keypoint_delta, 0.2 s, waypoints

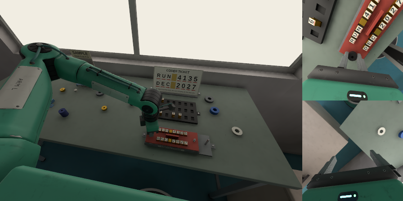R 601 331 197, 0 100 -1, -70 1 71, 110. L -3 510 290, 0 100 1, 16 1 -99, 27. Base. Camera 561, 0 72 70, 100 0 0

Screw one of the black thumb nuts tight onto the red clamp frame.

R500500500 L500500500502499485497499514 B500500500
